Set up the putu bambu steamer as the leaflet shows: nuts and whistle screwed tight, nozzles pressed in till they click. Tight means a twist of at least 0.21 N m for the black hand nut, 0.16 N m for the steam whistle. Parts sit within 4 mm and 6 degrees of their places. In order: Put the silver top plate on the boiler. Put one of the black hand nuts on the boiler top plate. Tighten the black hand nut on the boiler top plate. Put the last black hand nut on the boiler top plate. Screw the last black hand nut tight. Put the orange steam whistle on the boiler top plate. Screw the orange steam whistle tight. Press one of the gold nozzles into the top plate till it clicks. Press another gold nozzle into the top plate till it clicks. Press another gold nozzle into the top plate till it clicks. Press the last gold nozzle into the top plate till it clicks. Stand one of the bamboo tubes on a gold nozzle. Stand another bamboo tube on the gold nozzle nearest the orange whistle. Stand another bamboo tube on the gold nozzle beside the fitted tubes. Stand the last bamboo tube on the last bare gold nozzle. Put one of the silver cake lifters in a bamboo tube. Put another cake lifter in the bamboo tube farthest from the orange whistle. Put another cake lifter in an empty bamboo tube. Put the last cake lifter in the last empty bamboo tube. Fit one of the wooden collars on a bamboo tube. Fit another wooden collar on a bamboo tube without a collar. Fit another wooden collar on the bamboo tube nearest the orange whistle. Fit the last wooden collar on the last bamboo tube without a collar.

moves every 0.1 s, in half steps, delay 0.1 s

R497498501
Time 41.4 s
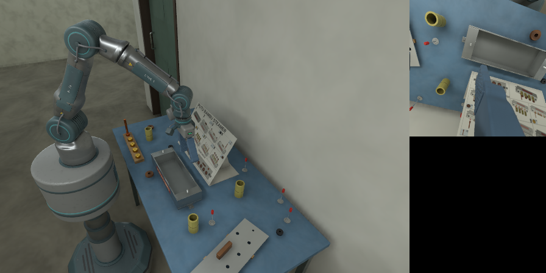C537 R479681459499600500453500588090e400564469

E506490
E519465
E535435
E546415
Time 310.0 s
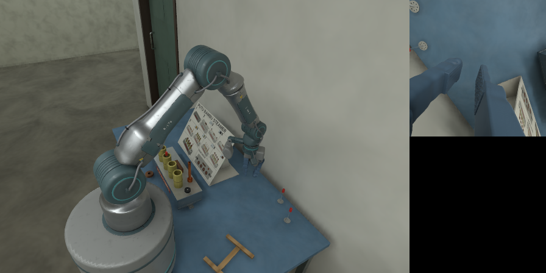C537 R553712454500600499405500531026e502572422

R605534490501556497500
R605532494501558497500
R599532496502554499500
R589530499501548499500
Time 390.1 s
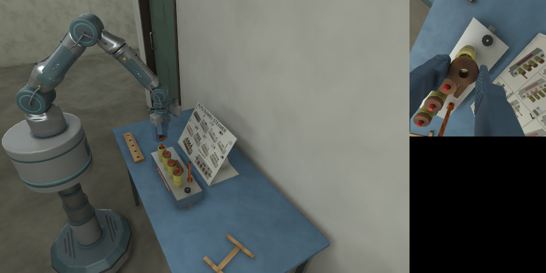C537 R450703514500600501568500574043e385567509

hold
hold
hold
hold
hold
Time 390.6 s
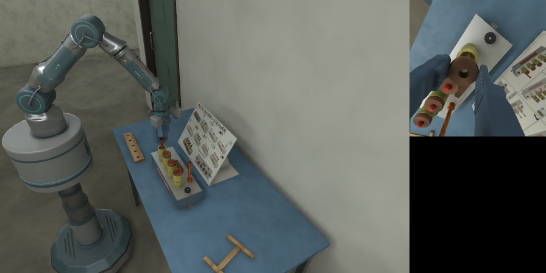C537 R450705513500600500568500574043e387568509

hold
R497498503
R496498504
hold
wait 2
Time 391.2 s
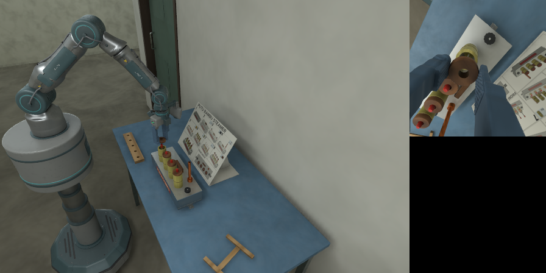C537 R450705513500600500568500574043e387568509

R497498500501500499500
R497500500504500496500
R496504501509500492500
R494508500510500491500
R494506500509500492500
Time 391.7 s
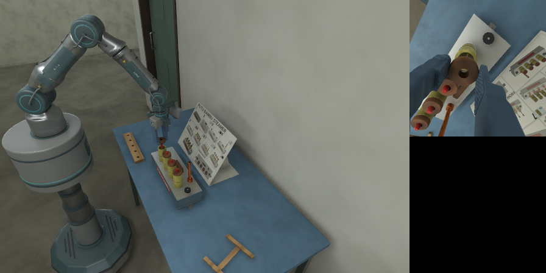C537 R450706513503600504568496574043e386568508

R496504501506500495500
R496504501
R497508500
R499516501
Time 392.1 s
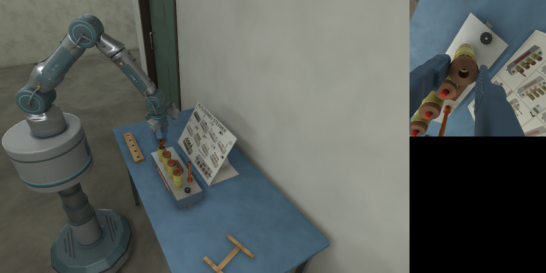C537 R449708513507599508567489573043e386567506

R499522501
R497522500
R496520501
R496514501
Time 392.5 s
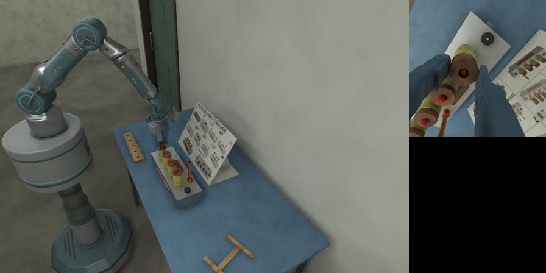C537 R449712513507599508567490573043e389570506

R499508501
R497504500
R497502500
hold
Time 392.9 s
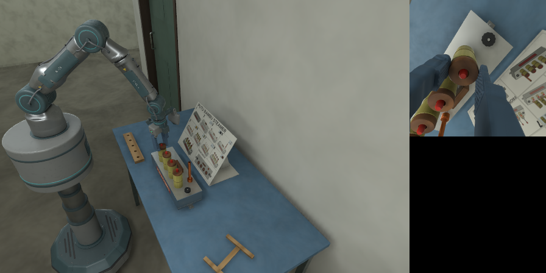C537 R449715513507599508567489573043e390572506

hold
hold
R496498501500500500510
R496498501500500500508
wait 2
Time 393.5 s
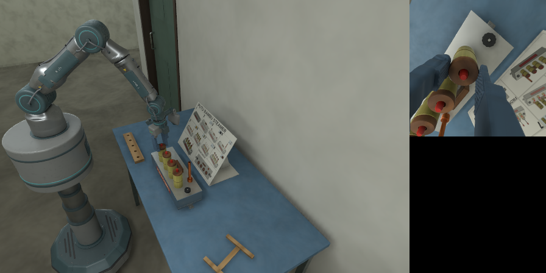C537 R449715513507599508567490573043e390572506

hold
hold
R500494503
R501490504
R501482504
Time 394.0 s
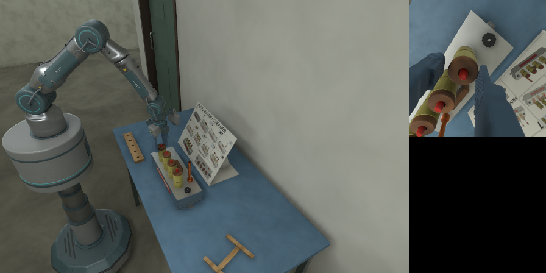C537 R449715513507599508567490573051e390572506

R499472501
R496452493497500500519
R494428479496500501500
R492414461494500505500
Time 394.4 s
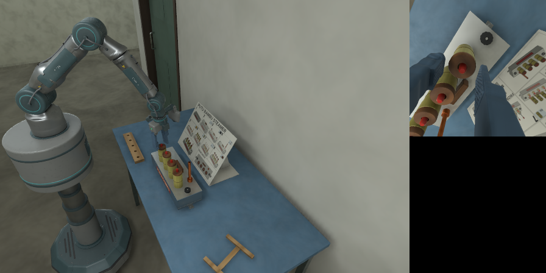C537 R450709513507600507567490573051e387569506

R492412444491500508500
R494426446490500509500
R495446459493500507500
R495466477496500504500
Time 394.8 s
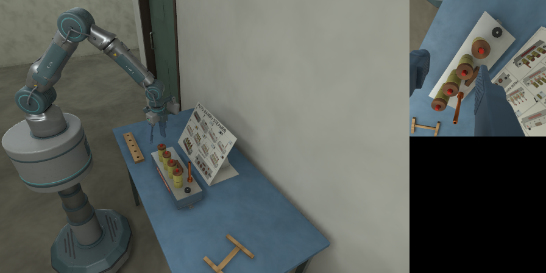C537 R449692503502600502568497574070e379561503

R496484490497500503500
hold
hold
hold
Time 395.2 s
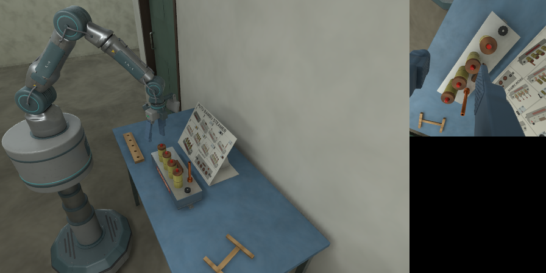C537 R448688500500600500568500574070e377559502

hold
hold
hold
hold
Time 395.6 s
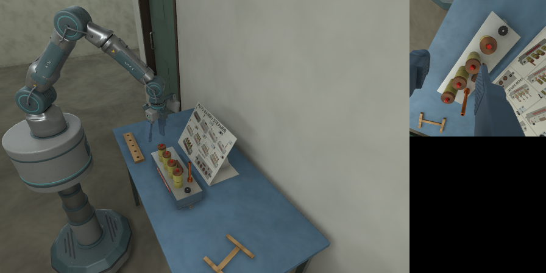C537 R448688500500600500568500574070e377559502

hold
hold
hold
hold
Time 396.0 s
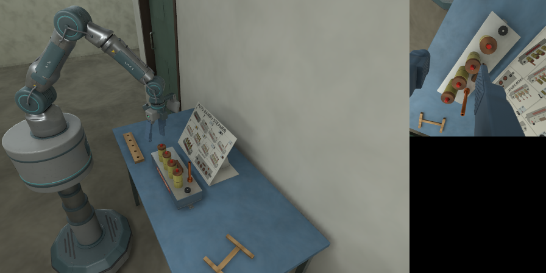C537 R448688500500600500568500574070e377559502

done
